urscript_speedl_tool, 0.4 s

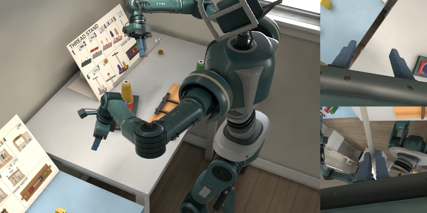R -60 1090 1457, 18 63 -76, 57 56 60, 9. L -225 1201 1083, -34 94 2, 4 0 100, 67. Base. Camera 1404, 1 69 72, 100 -1 0

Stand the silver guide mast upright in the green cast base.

speedl(in_tool([0.027, -0.056, -0.010, 0.24, -0.08, 0.64]), a=5) # right
rq_move(255) # right
speedl(in_tool([0.000, 0.000, 0.000, 0.00, 0.00, 0.00]), a=5) # left
rq_move(99) # left
set_base([0.000, 0.000, 0.000])
